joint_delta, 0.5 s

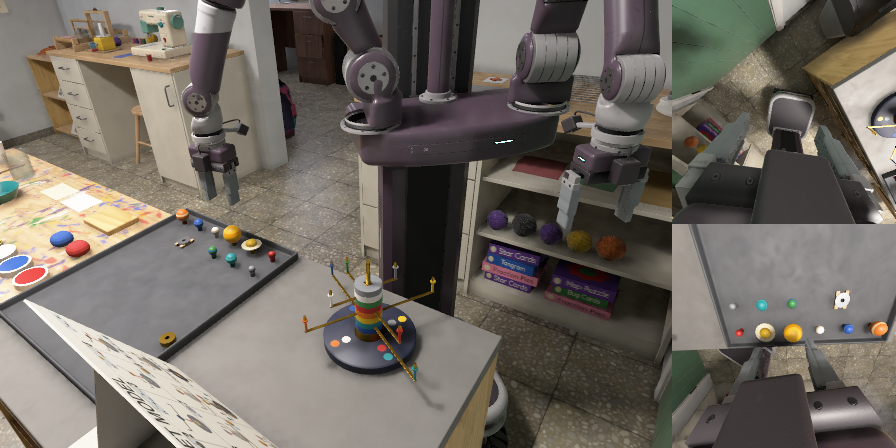R joints 94 24 30 104 2 23 -59, 36 -532 156, 1 1 -100, -60 -80 -2, 58. L joints -12 14 29 106 0 31 12, 395 119 218, 0 0 -100, 0 -100 0, 94. Torso joints 764. Base. Camera 990 -377 621, -85 9 -51, 14 99 -6

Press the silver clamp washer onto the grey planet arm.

R552773424207487586525500 L501500500500500500500500
